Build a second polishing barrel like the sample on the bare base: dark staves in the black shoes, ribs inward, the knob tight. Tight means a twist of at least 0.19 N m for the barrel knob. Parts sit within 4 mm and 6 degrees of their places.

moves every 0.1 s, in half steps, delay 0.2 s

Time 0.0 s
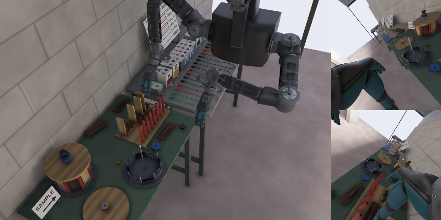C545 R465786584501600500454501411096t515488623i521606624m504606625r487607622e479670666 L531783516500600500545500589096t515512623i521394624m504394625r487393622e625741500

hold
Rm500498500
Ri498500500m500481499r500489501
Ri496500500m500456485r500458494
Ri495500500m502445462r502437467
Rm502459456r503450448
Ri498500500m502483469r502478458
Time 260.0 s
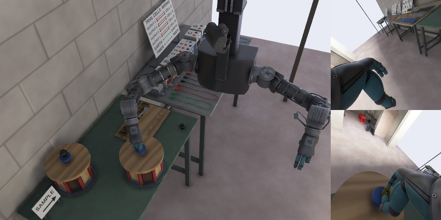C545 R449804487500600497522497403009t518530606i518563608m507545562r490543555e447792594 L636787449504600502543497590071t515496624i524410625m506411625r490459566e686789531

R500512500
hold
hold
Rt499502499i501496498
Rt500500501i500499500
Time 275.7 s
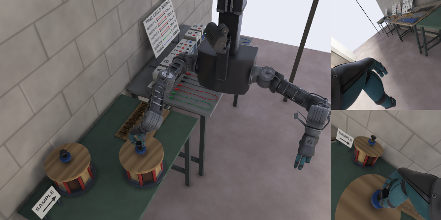C545 R450797487505600496414507550030t514527626i523571625m503571624r490540566e484762565 L636787449504600502543497590071t515496624i524410625m506411625r490459566e686789531

R500502500502466498500t499495499i500505500m500505500e452480533
R500500500501440496500t500487498i500510500m501510501
R498498502499414494500t501490499i500507500m502506501
R498498500499396492500t501495500i500501501m502500501
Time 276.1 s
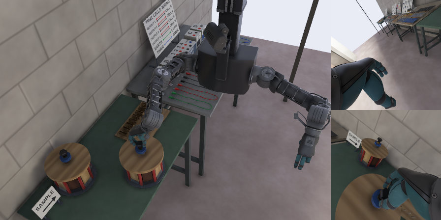C545 R450797487507600498406507534039t514522625i524575625m503576624r490540566e478760569 L636787449504600502543497590071t515496624i524410625m506411625r490459566e686789531

R500498500501388494500t500501500i500496500m502497500e420494574
R502500498501384496500t500502500
R502498498501384496500
R500500500500384498500e452520547
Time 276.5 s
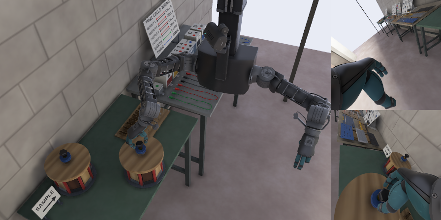C545 R450797488510599505408511464048t515515625i524578625m506578625r490540566e460757583 L635787449504600502543497590071t515496624i524410625m506411625r490459566e686789531

R502498500500386498500
R502500500500390498500
R502500500498404498500
R500500500498422498500
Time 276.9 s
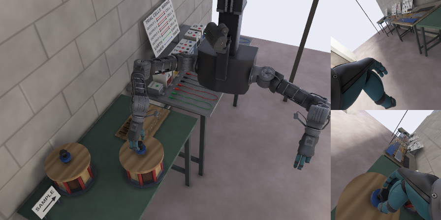C545 R450797488505599512454513412047t515516625i524577625m506578625r490540566e450760593 L635787449504600502543497590071t515496624i524410625m506411625r490459566e686789531

R500500500500452498500
R500500500500480500500
hold
R500500500
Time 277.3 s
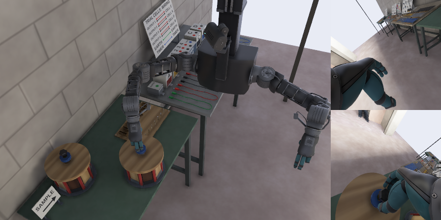C545 R451797488499599513509513401047t515516625i524577625m506578625r490540566e449766593 L636787449504600502543497590071t515496624i524410625m506411625r490459566e686789531

Rt500505499i500496500m500496500
R500500500500502500500
R500500500500504500500t500504500i500496500m500496500
R500500500500506500500t500503500i500496500m500496500
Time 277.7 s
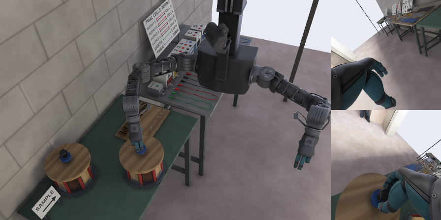C545 R451797488499599513509513401045t515517624i524576625m506577625r490540566e449766593 L636787449504600502543497590071t515496624i524410625m506411625r490459566e686789531

R500500500500506500500t500503500i500496500m500496500
R500500500500508500500t500504500i500496500m500496500
R500500500500510500500i500501500m500496500e501490504
R500500500500530500500i500499500m500499500e501482504
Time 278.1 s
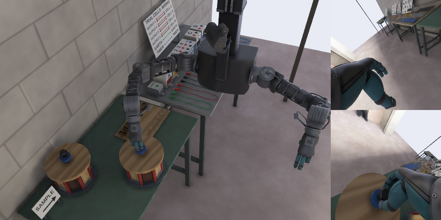C545 R451797488499599513505513401034t515522624i524571625m506571625r490540566e449766593 L636787449504600502543497590071t515496624i524410625m506411625r490459566e686789531

R498500500500552500500t502515496i499492498m500493497r500500498
R498500500500580500500t503527491i498486496m499487495r500500497
R498502498500598500500t504532489i498484496m499484494
R498500498500608500500t503531489i498483496m499483494r500500497e529470474
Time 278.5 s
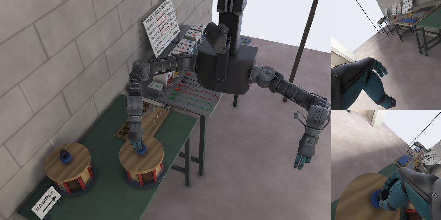C545 R451797488503599513479513403031t515524624i524570625m506570625r490540565e449763594 L636787449504600502543497590071t515496624i524410625m506411625r490459566e686789531

R496500501500610500500r500500497
R498500500500610500500
R498500502500610500500t504532488r500500497e558486441
R498500502502610500500
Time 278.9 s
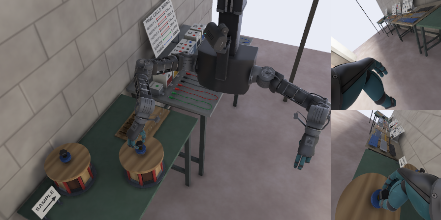C545 R450797487510599508424513436029t515525624i523569625m506569625r490540562e454758590 L636787449504600502543497590071t515496624i524410625m506411625r490459566e686789531

R498500502502608502500
R500500502502596500500r500501498
R500500502500576500500
R500500502500546500500
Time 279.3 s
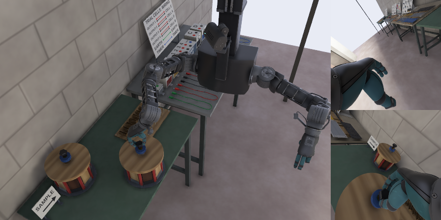C545 R450797487512599500401512507029t515525624i523569625m506569625r490540559e467757577 L636787449504600502543497590071t515496624i524410625m506411625r490459566e686789531

Rr500501499
hold
hold
R500500500500498500500t501518495i499491498m500491497
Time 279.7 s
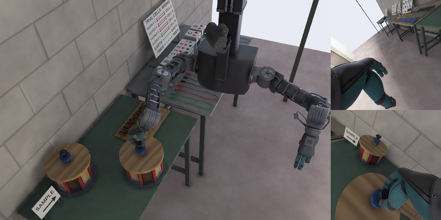C545 R450797487511599495410512542029t515525624i523569625m506569625r490542557e478760569 L636787449504600502543497590071t515496624i524410625m506411625r490459566e686789531

R500500500500496500500t500502500i500499500m500499500
R500500500500492500500t500498500i500502500m500502500
R500500500500486500500t500496500i500504500m500504500
R502502498500466498500t500492500i500508500m500508500r500499502e464484528
R500500498500442498500i500508500m500508500r500499505
